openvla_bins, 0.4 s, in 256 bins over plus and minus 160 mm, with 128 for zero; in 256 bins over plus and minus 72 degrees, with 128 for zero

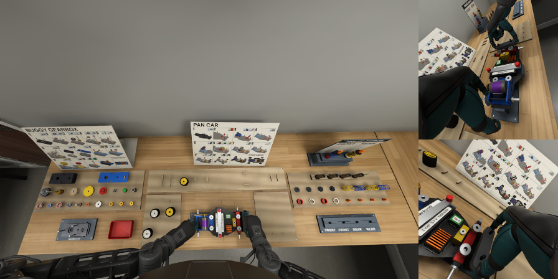R 178 401 724, -2 36 93, -4 -93 36, 56, tips 15 -2 125, 15 93 126, 6 45 63, -11 43 55. L -93 407 673, 0 36 93, -82 54 -21, 37, tips 15 -11 124, 15 -83 125, 6 -44 74, -10 -40 66. Base. Head 0 69. Camera 886, 0 -36 -93

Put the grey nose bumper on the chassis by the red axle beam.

128 133 142 128 128 128 108 128 128 128 128 128 128 128 128 128 128 128 128 128 128 128 128 128 128 97 128 128 128 128 128 128 128 128 128 128 128 128 128 128 128 128 128
